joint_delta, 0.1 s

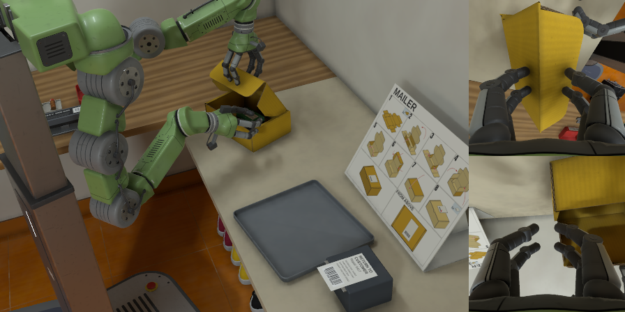R joints -24 -32 21 119 -13 -56 -41, 505 -102 126, 91 3 -42, 0 100 9, 23, tips 18 -19 146, 18 20 146, -18 20 146, -18 -20 146. L joints -18 30 66 12 69 -155 90, 569 30 204, -13 0 -99, -99 -9 13, 55, tips 19 35 146, 18 -35 146, -18 -35 147, -18 36 147. Torso joints 700. Base. Camera -310 -1411 1134, 40 70 -59, 83 -55 -10

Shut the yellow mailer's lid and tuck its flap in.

R588494556513663384461500t500500500i500500500m500500500r500500500 L480344565652429544470486t500494500i500509499m500509499r500490499 B500500500
